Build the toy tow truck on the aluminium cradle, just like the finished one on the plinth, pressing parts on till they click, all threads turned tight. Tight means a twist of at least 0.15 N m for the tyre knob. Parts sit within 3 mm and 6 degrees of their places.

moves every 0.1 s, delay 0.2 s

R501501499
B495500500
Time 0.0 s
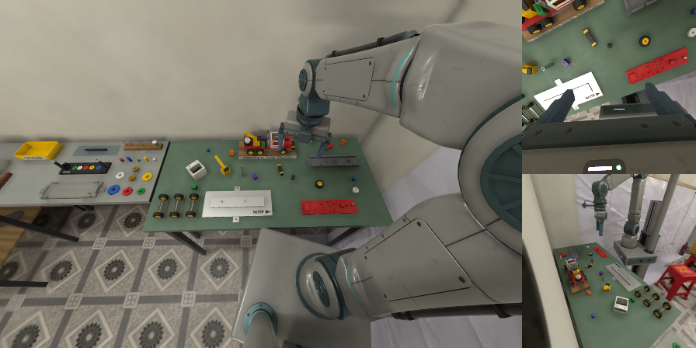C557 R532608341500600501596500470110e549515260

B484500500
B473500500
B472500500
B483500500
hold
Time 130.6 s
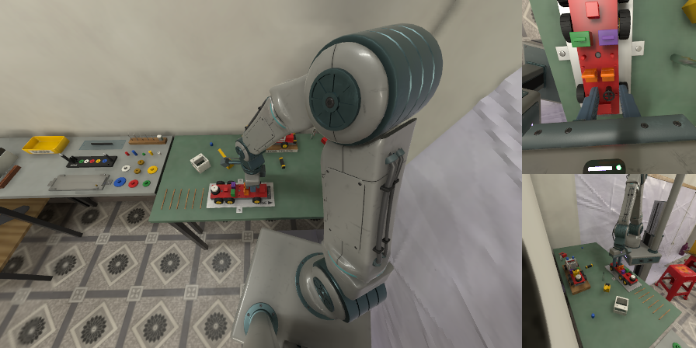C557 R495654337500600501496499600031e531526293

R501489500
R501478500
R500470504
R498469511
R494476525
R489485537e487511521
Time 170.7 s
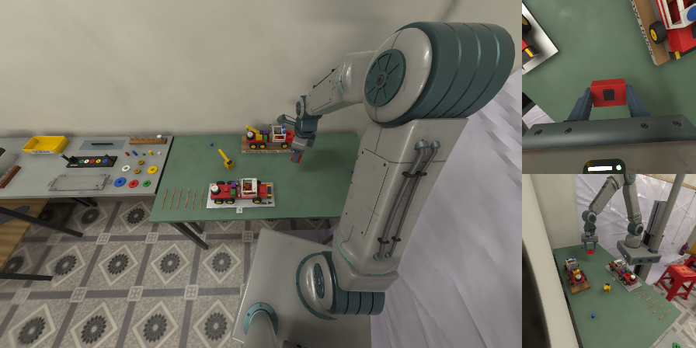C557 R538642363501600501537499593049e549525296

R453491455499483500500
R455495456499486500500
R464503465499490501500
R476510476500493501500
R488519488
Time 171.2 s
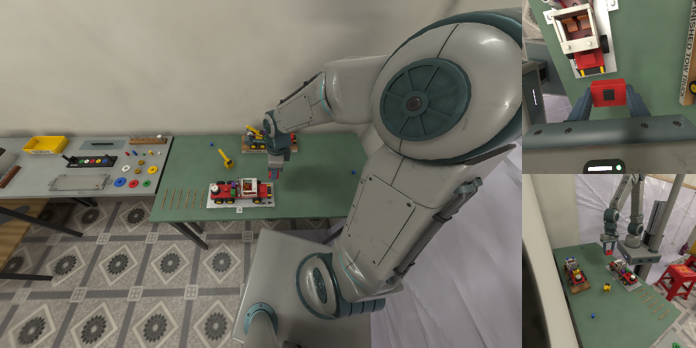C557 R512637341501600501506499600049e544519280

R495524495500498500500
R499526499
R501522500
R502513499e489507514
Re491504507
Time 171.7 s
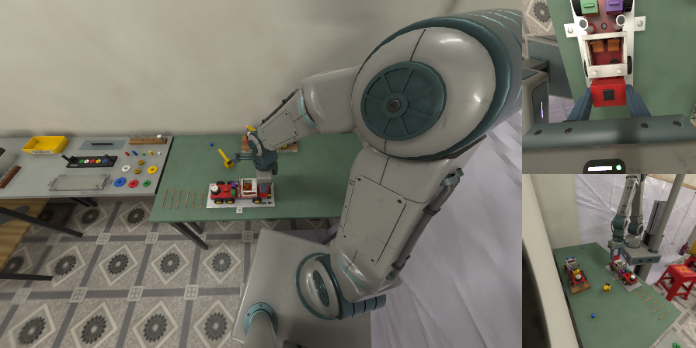C557 R505646334500600500498500600049e540521285

hold
hold
hold
hold
R499502501
R497505501
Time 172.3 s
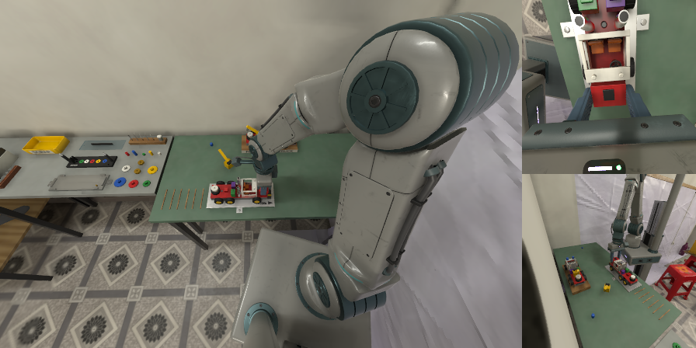C557 R505650334500600501498499600049e539522287

R498506500
R500506499
R502506499
R501507500
R501508500
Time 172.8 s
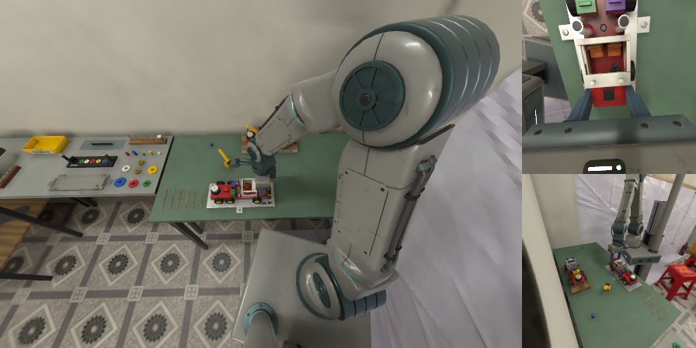C557 R504652334500600501498499600049e538523289

R501509500
R501510500
R501511500
R501511500500500500500
hold
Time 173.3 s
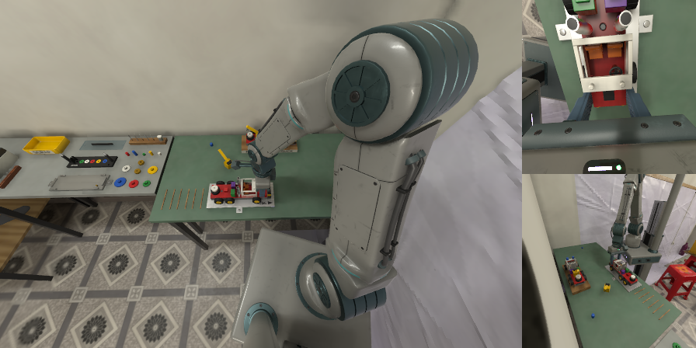C557 R504655334500600500498500600049e537524292

hold
R501507500
R501503500
R501502500
R501501500500500500517
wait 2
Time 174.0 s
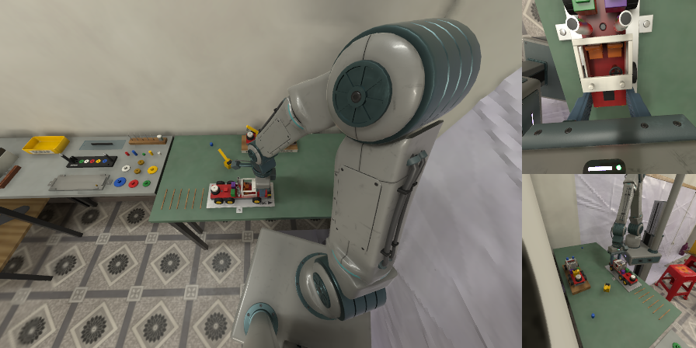C557 R504654334500600500498500600051e537524291

hold
R501498500
R501487500
R501473500
R498463503500502501500
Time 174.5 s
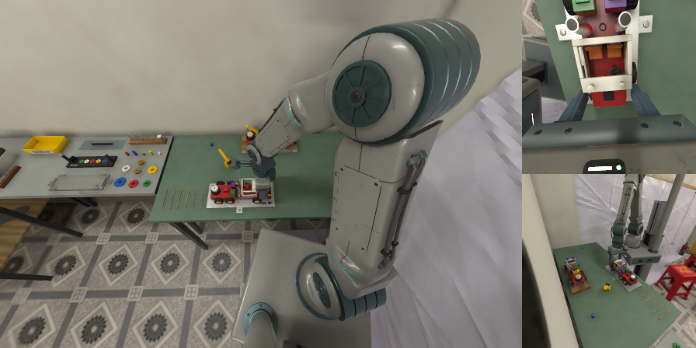C557 R504654334500600500498500600066e537524291

R493461510500505501500
R480468523500508502500
R469478534500511502500
R461490543499514502500
R457499548500516503465
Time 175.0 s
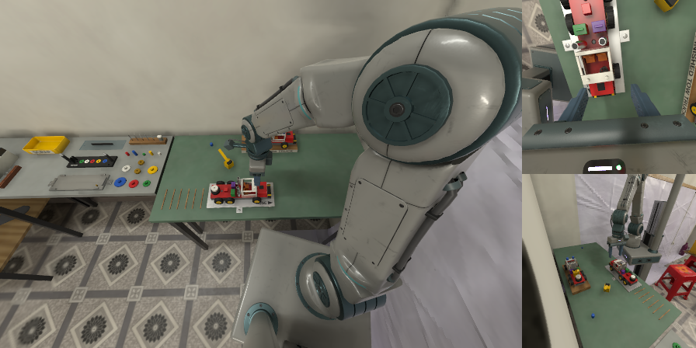C557 R498636341498600501507499600066e540520283

R455506549501518504500
R456509549501519504500
R456511549502520504500
R456512549502521504500
R456512549503521503500
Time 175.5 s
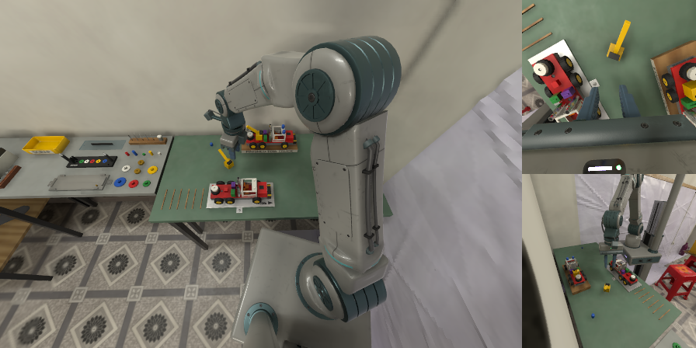C557 R478636363494600502533500594031e530531301

R456512549503520503500
R457515549503518503500
R459520547502516503500
R465528540502514503500
R473533531502511502500
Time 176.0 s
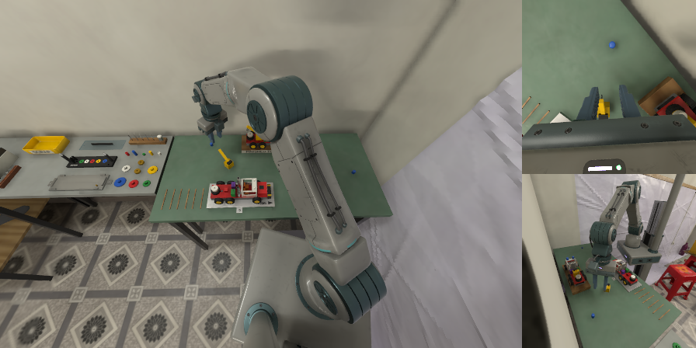C557 R453643391491599508566500575031e513551318

R485530519502507501500
R494524508502503501500
R500513501
hold
hold
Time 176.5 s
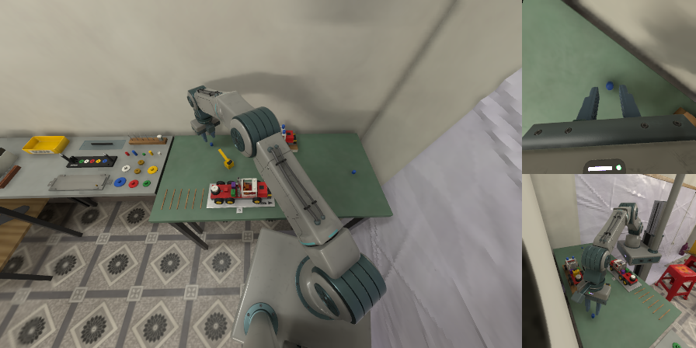C557 R443656403490599512576500565031e502573326

hold
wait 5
R502510498500501500500
R503520498
R503523498
R502518499
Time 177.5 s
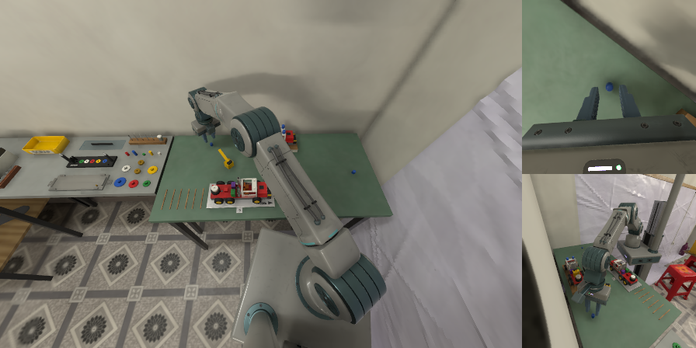C557 R443658403490599512576500565031e502574327

R502511499
R502507499500500500469
hold
hold
R501501499
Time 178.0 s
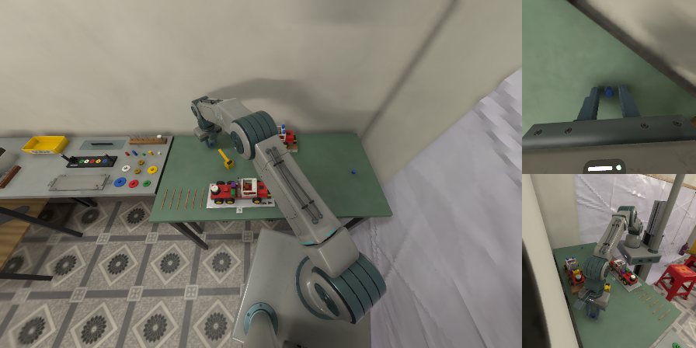C557 R443666402490599512576500565016e501577328

R501499499
R502488498500501501500
R504474495500502501500
R511459486500505500500
R519453476500507500500e503459477
R527456466500510500500e508450470
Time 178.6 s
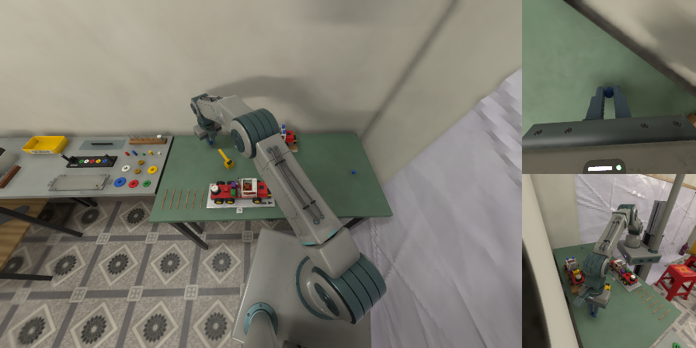C557 R443661402489599512577500564013e502573327

R532464458500511500500
R536474454499513499500
R538480451499514499500
R539485450499515500500
R539488449500515500500
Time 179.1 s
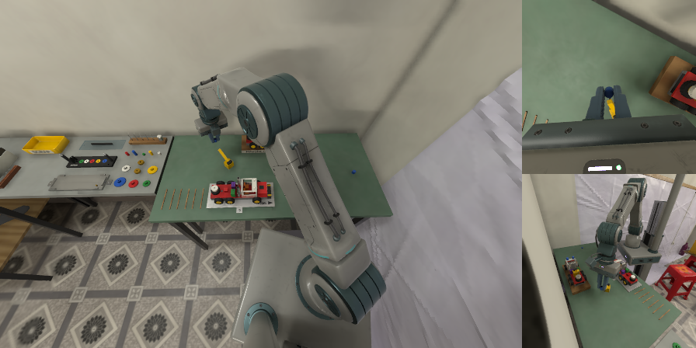C557 R454642387491599515586500551014e510545310

R540491449500515500500
R540493449499515499500
R540495449499515499500
R540497449499514499500
R540500448500512500500
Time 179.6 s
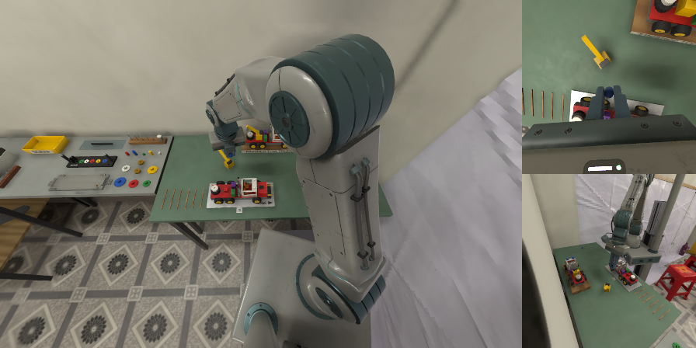C557 R476634358495599516597501524014e522526288

R538504451500510500500
R531509461499507500500
R521514473499505499500
R512517486
R506516494500501500500
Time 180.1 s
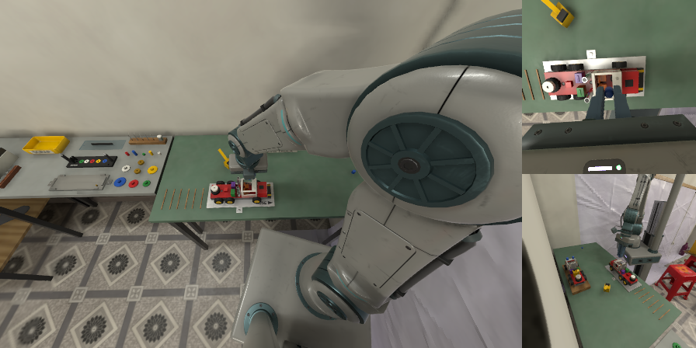C557 R494635334498599516600501504014e535518270

R503510498
hold
hold
hold
hold
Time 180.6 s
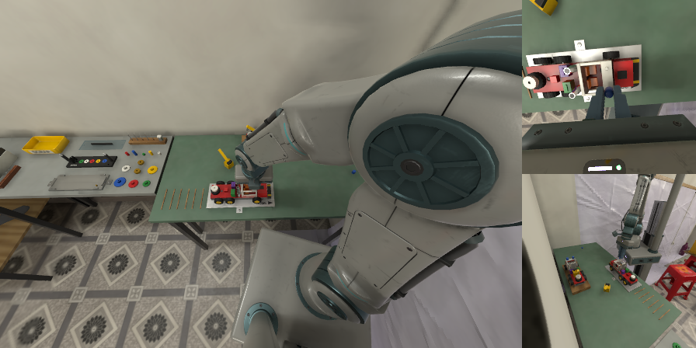C557 R497641329499599516600501502014e535518270

hold
R501501501
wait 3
R501502500
R500504500
R500506500
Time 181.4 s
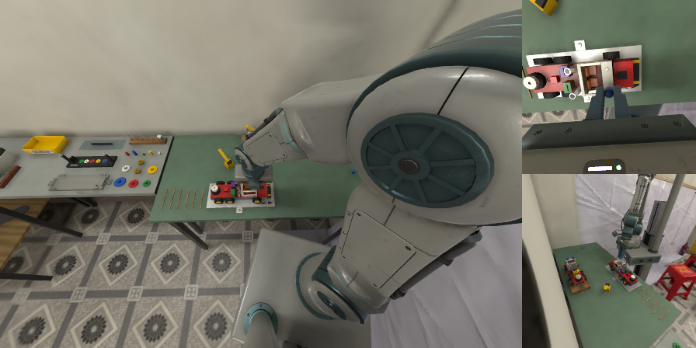C557 R497641330499599516600500502014e535518270

R501507500
R502508500
R502508500
R501508500
R501508500
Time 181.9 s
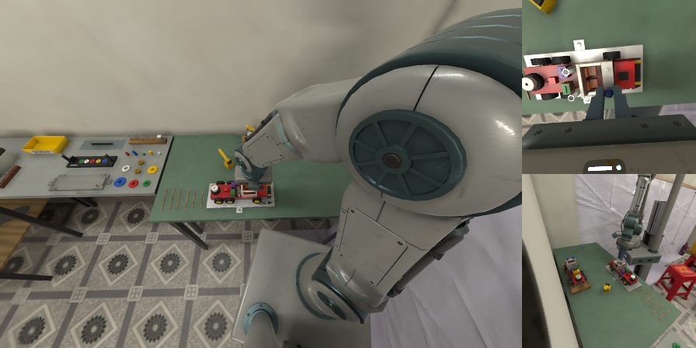C557 R497643330499599516600500502014e533518272

R501508500
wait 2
R501505500
R501502500
R501500500
R501498500
